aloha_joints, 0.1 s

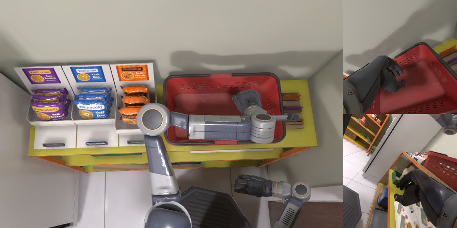R joints 39 -17 -19 105 59 -112 -101, 248 -55 727, -3 50 -87, -6 86 50, 18, tips 15 30 124, 21 63 125, 4 63 126, -13 64 121, -28 66 109. L joints 16 106 -84 94 67 -96 96, 509 19 1010, 5 -6 -100, -95 -32 -2, 18, tips 15 -31 124, 21 -63 125, 4 -63 125, -12 -64 122, -27 -66 109. Torso joints 495. Base. Camera 149 215 2061, 26 5 -96, 21 -98 0
[0.276, 1.844, -1.460, 1.648, 1.175, -1.677, 1.681, 0.18, 0.015, -0.031, 0.124, 0.021, -0.063, 0.125, 0.004, -0.063, 0.125, -0.012, -0.064, 0.122, -0.027, -0.066, 0.109, 0.675, -0.291, -0.337, 1.835, 1.038, -1.952, -1.760, 0.19, 0.015, 0.030, 0.124, 0.021, 0.063, 0.125, 0.004, 0.063, 0.126, -0.013, 0.064, 0.121, -0.028, 0.066, 0.109, 0.495, 0.000, 0.000, 0.000]

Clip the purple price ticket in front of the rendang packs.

[0.130, 1.822, -1.488, 1.499, 1.140, -1.629, 1.642, 0.19, 0.015, -0.030, 0.124, 0.021, -0.063, 0.125, 0.004, -0.064, 0.125, -0.013, -0.064, 0.122, -0.027, -0.066, 0.109, 0.675, -0.291, -0.335, 1.830, 1.037, -1.951, -1.765, 0.18, 0.015, 0.031, 0.124, 0.021, 0.063, 0.125, 0.004, 0.063, 0.126, -0.013, 0.064, 0.121, -0.028, 0.066, 0.109, 0.496, 0.000, 0.000, 0.000]
